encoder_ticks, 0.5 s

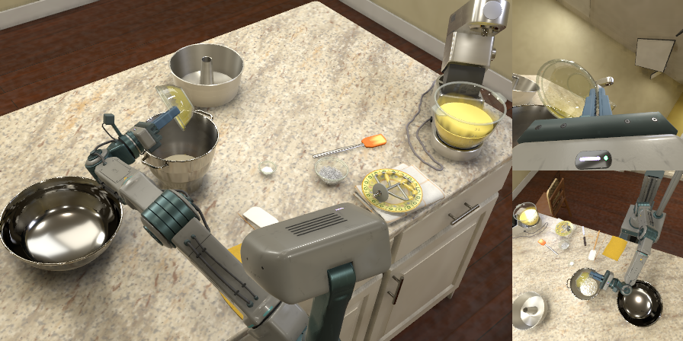R joints -18 61 -26 59 -85 90 -100, 737 -137 297, 4 -95 31, -82 14 56, 5. Torso joints 551. Camera -370 550 1312, 55 -48 -68, -63 -78 5
1841,2738,1757,2717,1079,3074,913,5,551

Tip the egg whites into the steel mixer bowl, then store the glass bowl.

1841,2739,1756,2717,1078,3075,915,0,551
